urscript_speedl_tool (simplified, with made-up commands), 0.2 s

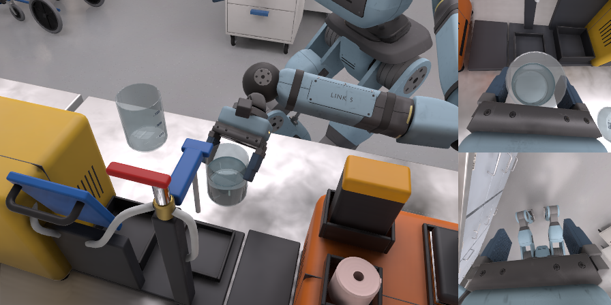R -48 386 943, 0 100 0, -47 0 88, 94. L -2 514 449, -38 58 -72, -89 0 46, 78. Camera 1520, 0 73 69, 100 0 0

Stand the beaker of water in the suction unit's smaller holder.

right: speedl(in_tool([0.000, 0.000, 0.000, 0.00, 0.00, 0.00]), a=5)
right: rq_move(0)
left: speedl(in_tool([0.040, 0.001, 0.062, 0.27, 0.01, -0.17]), a=5)
left: rq_move(65)
